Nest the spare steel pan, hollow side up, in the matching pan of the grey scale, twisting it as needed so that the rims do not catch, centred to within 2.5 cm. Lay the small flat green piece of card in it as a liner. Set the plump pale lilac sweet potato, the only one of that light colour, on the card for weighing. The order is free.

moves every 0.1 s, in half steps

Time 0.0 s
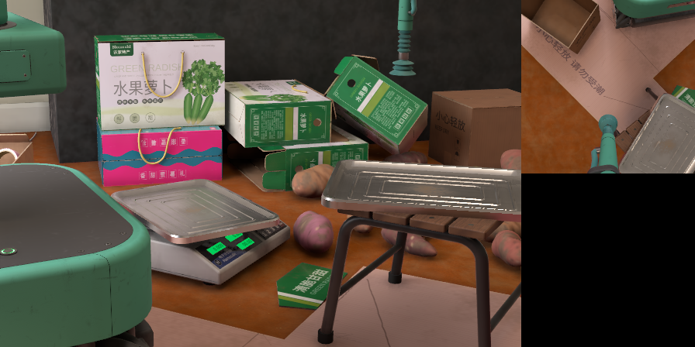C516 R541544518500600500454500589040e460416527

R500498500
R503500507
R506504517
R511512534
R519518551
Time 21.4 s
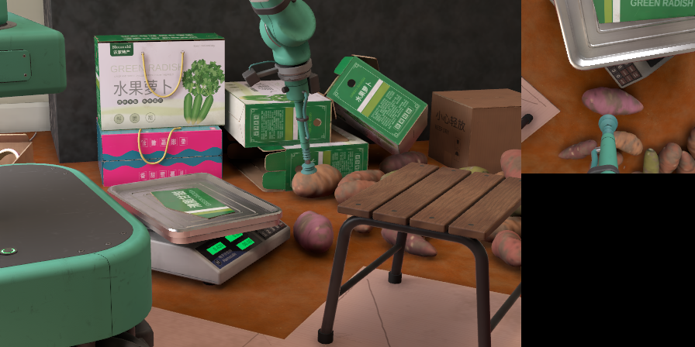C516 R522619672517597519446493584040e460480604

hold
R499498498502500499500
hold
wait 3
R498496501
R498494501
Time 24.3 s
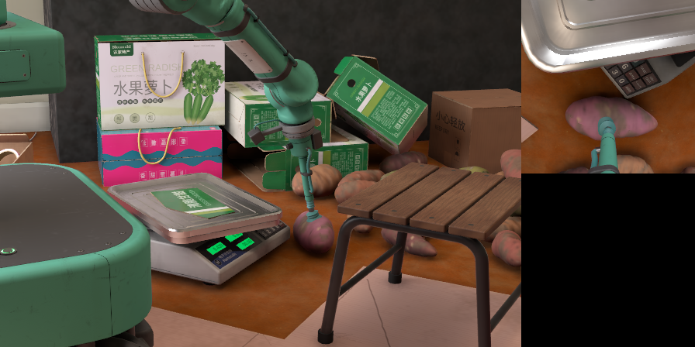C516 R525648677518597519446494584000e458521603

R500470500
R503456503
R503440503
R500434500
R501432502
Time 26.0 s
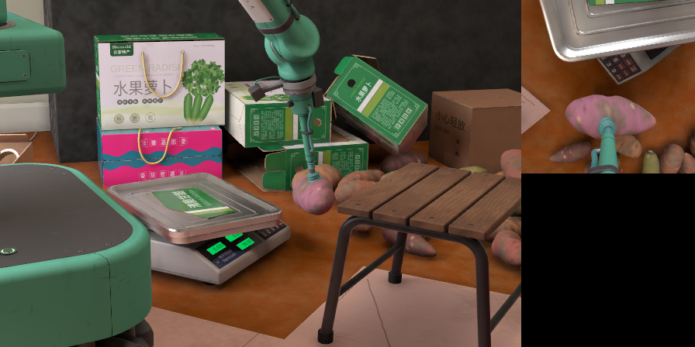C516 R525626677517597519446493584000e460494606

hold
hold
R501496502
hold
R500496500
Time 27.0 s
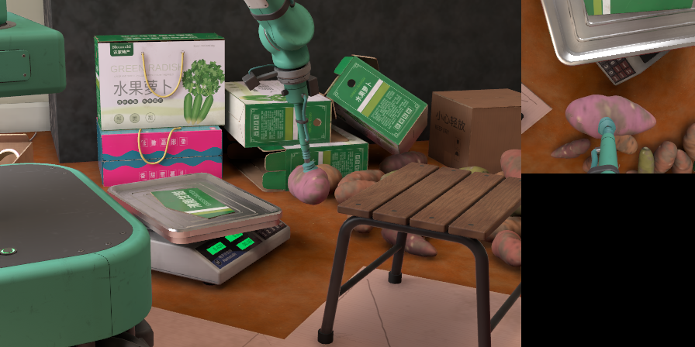C516 R521619676517596520445493583000e459483606

R443440491499490503500
R431442490499488503500
R421448486501488502500
R411456484501486502500
R404468483498486501500
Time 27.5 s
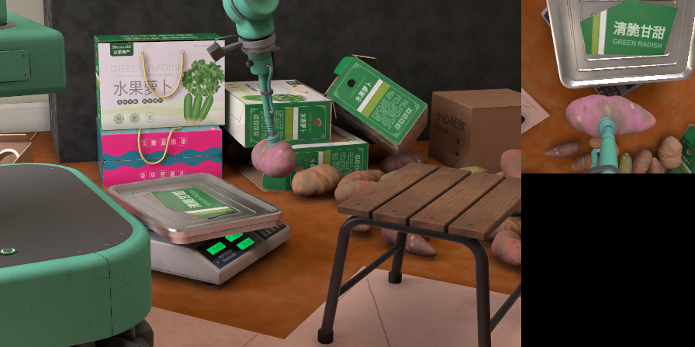C516 R501605673515596522436492577000e450460605

R401478482499486503500
R399490483499486503500
R400502484501486502500
R402516484501486502500
R413530483499488503500
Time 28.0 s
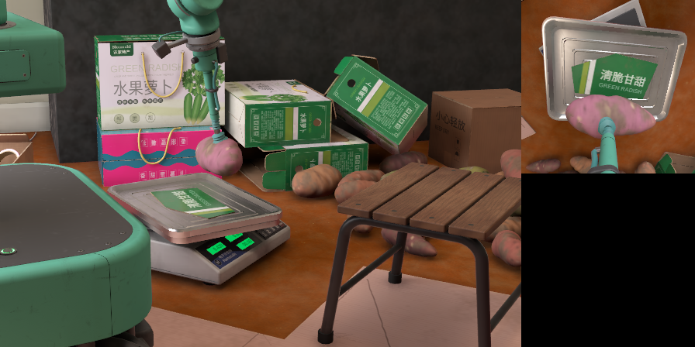C516 R474605668512596524427493568000e438450605

R435546488
R457552493501496502500
R479546497
R496532500
R501524502
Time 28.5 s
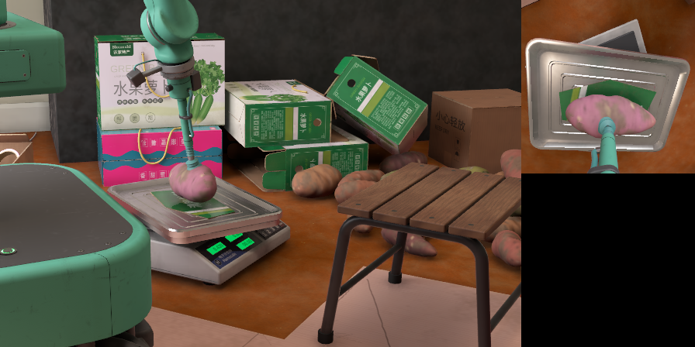C516 R464617666511597524424493565000e435458609

R501516502
hold
hold
hold
R498502501498500501530
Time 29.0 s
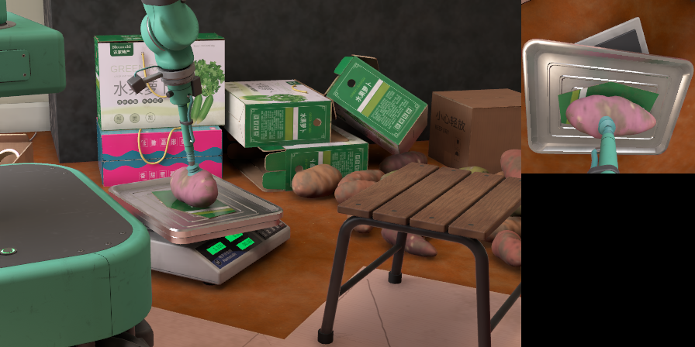C516 R464619666511596524424493565000e435460610

R498496501
R498490501
R499482503
R501474502
R499470498
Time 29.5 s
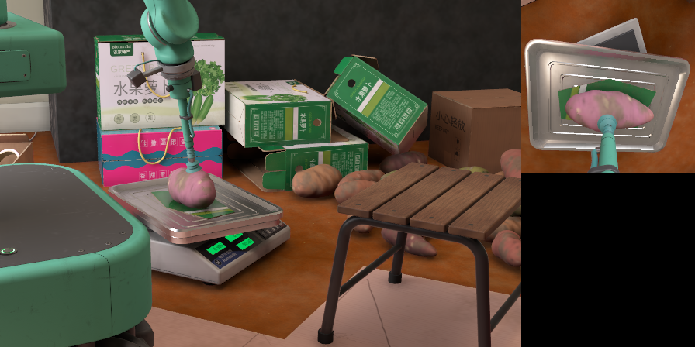C516 R464616666511597523424493565040e435457609

R499456498
R500438500
R500422500
R500414500
R500418500
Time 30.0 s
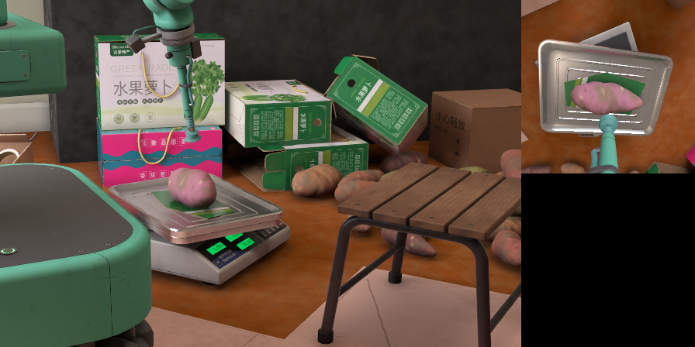C516 R464599666511597524424493565040e432443604

R500428500
R499448498
R499466498
R500482500
hold
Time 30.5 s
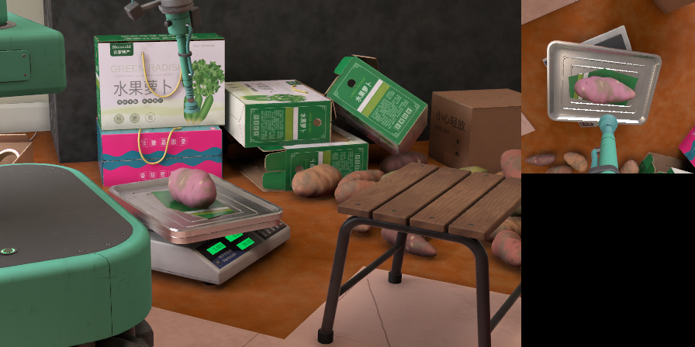C516 R464587666511597523424493565040e430434600

hold
hold
hold
hold
hold
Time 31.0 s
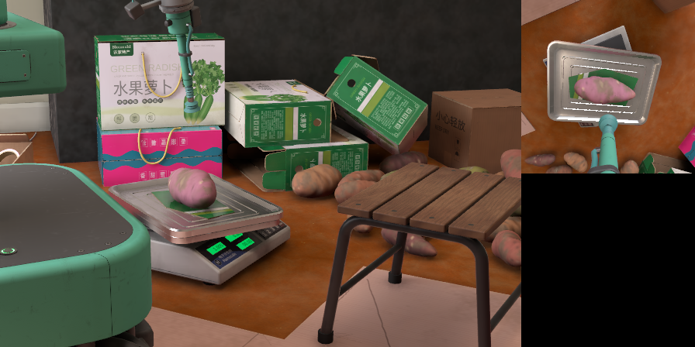C516 R464587666511597523424493565040e430434600

hold
hold
hold
hold
hold
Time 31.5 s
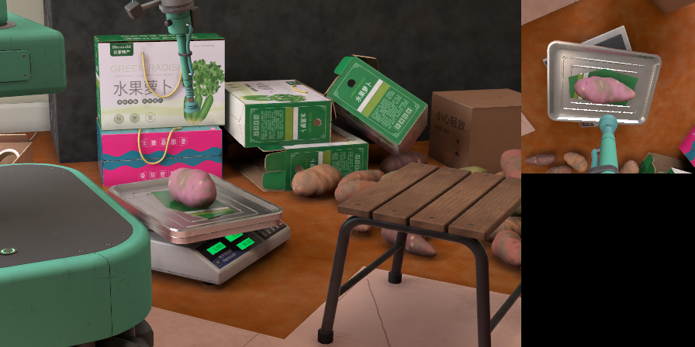C516 R464587666511597523424493565040e430434600

done
